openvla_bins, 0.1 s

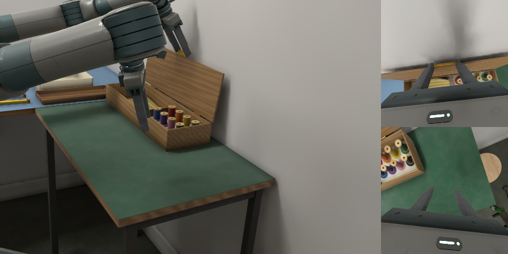R -134 -20 1256, 15 86 49, 3 49 -87, 71. L -33 -301 1665, 38 72 59, 52 36 -77, 70. Base. Camera 1382, 8 -93 -37

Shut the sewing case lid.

128 128 128 128 128 128 141 126 128 127 128 128 128 129 128 128 128
